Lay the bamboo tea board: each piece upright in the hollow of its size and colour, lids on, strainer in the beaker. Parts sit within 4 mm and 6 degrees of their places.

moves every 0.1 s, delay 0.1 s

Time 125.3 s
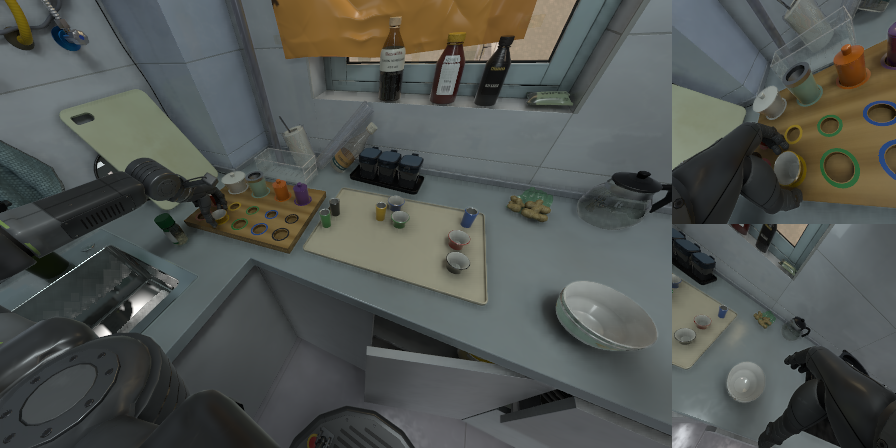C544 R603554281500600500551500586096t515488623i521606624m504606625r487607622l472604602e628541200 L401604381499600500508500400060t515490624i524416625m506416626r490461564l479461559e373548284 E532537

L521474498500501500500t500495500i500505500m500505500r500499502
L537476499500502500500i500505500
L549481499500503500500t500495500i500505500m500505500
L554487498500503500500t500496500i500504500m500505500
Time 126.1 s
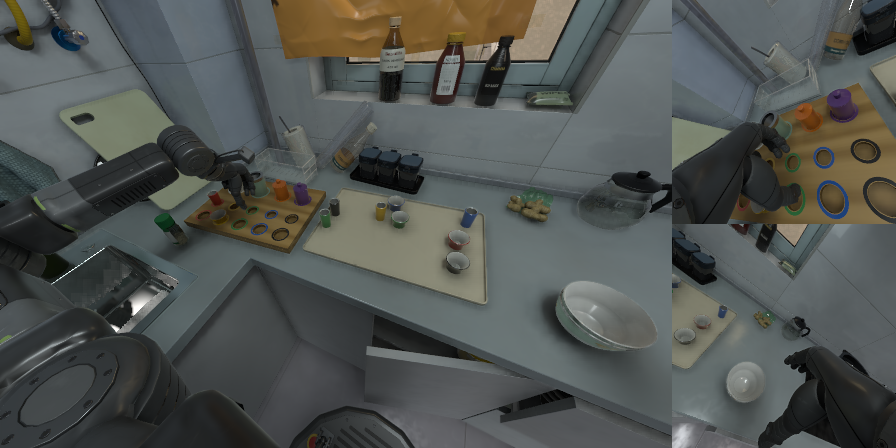C544 R603554281500600500551500586096t515488623i521606624m504606625r487607622l472604602e628541200 L434591380499600500501500400043t515482624i524424625m506424625r490460566l479461559e380551301 E532537

L557496497500504499500t500501500i500501500m501500500r500500501l500500501
L557497497500504499500i500499500e527506535
L555496498500504500500t500501500i500499500m500499500e531504535
L556496498500504500500e535504535
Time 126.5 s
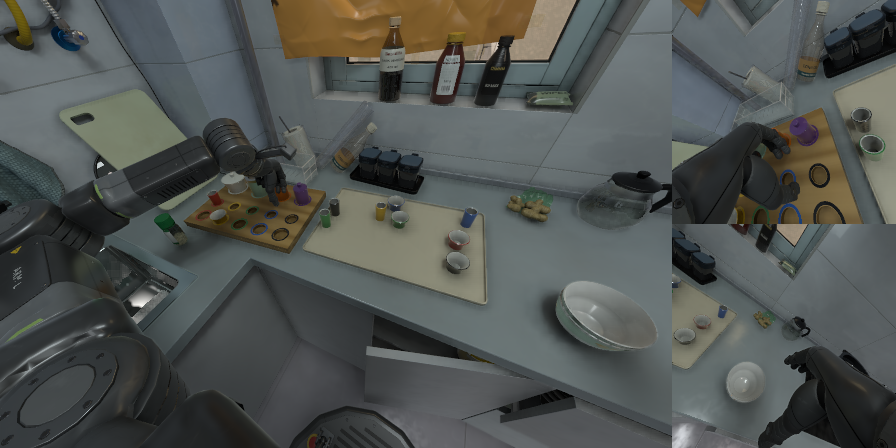C544 R603554281500600500551500586096t515488623i521606624m504606625r487607622l472604602e628541200 L458591379500600500495500400043t515482624i524424625m507424625r490460566l478461560e391554315 E532537

L556497498500504500500l500500499e537505533
L557497497500504500500e539504531
L555497497500504500500e540503528
L555498497500504500500e543503526
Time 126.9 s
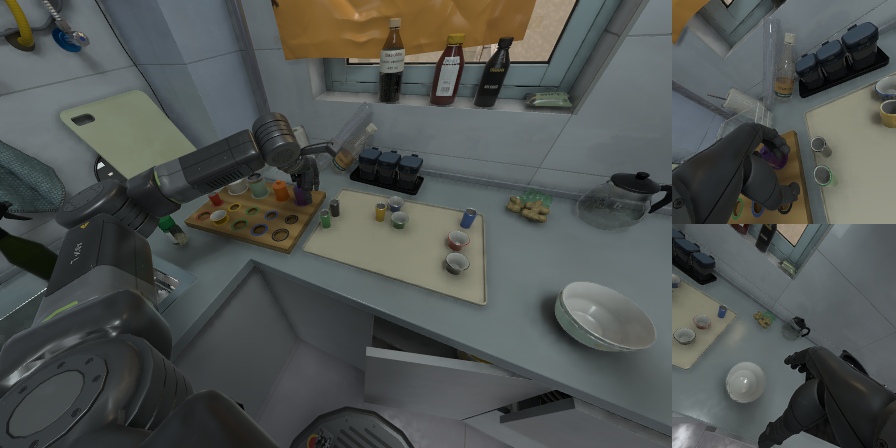C544 R603554281500600500551500586096t515488623i521606624m504606625r487607622l472604602e628541200 L481590379500600500490500401043t515482624i524424625m506424625r490460566l478461559e407556328 E532537

L556499497500503499500e545502523
L555500497501503499500
L555501497501503500500
L554503498500503500500
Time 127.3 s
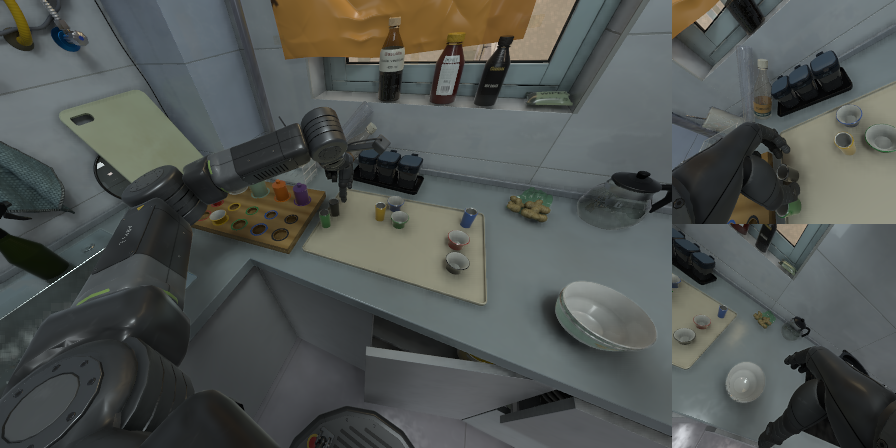C544 R603554281500600500551500586096t515488623i521606624m504606625r487607622l472604602e627541199 L504590378500600500485500401043t515482624i524424625m506424625r490460566l478461559e426557337 E532537

L547507498500503500500
L536511498
L520512498
L508510499
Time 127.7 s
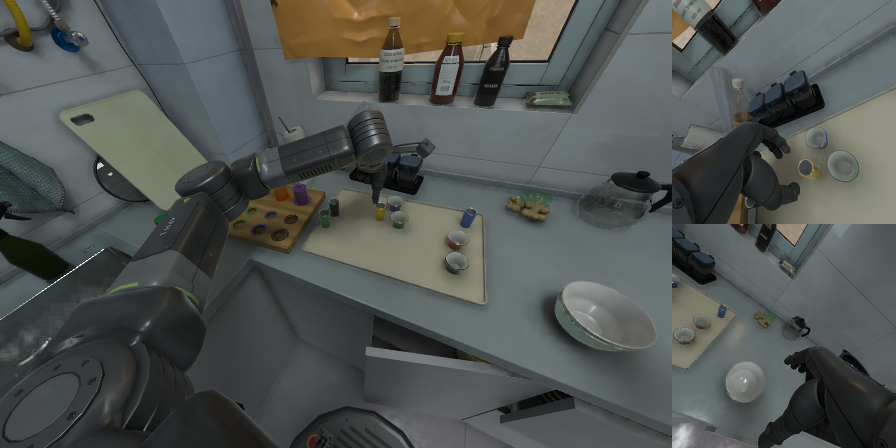C544 R603554281500600500551500586096t515488623i521606624m504606625r487607622l472604602e627541199 L522594378499600500482500402043t515482624i524424625m506424625r490460566l478461559e440559340 E532537

L501508499
L498505500
Le498498500
hold
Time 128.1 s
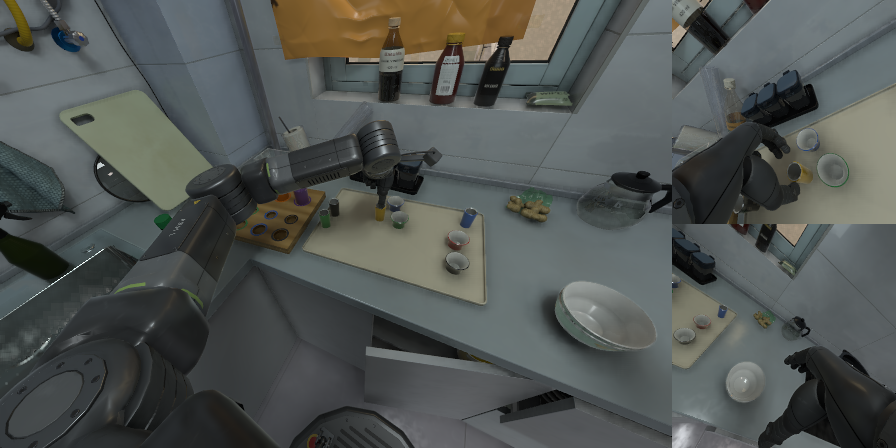C544 R603554281500600500551500586096t515488623i521606624m504606625r487607622l472604602e627541199 L523597378500600500482500402043t515482624i524424625m506424625r490460566l478461559e440560340 E532537

hold
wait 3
L498500499
hold
hold
